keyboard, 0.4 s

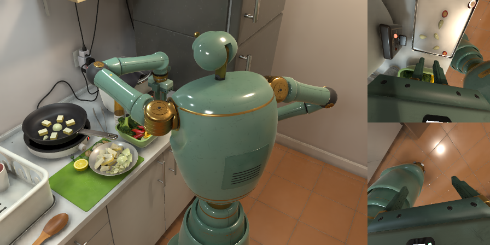R 392 1158 1252, 0 100 0, 91 0 41, 110. L -94 885 1295, -1 100 -1, 82 0 -57, 23. Base. Camera 1869, 1 61 79, 100 -1 0

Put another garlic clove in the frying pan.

L> d48 f44 w46 e1
